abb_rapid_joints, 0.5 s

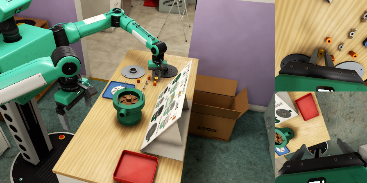R joints 120 40 -96 92 -67 102 -127, 586 -216 319, 1 0 -100, 0 -100 0, 110. L joints 102 66 -113 90 95 -78 -38, 591 494 23, -1 0 -100, -87 -49 1, 25. Torso joints 605. Base. Camera 1014 -631 873, -34 70 -63, 90 45 1
T_ROB_R: MoveAbsJ [119.7,40.3,-95.8,91.7,-67.1,102.2,-127.2], vmax, fine, tool0;
T_ROB_R: g_MoveTo 110.0;
T_ROB_L: MoveAbsJ [101.6,66.2,-113.1,89.7,94.7,-78.0,-38.3], vmax, fine, tool0;
T_ROB_L: g_MoveTo 24.8;
Set_torso [604.8];
Set_base [0.0,0.0,0.0];

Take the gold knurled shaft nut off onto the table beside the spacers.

T_ROB_R: MoveAbsJ [119.6,40.2,-95.8,91.5,-67.1,102.3,-127.3], vmax, fine, tool0;
T_ROB_L: MoveAbsJ [100.0,66.1,-113.2,89.2,94.3,-76.4,-38.9], vmax, fine, tool0;
T_ROB_L: g_MoveTo 0.0;
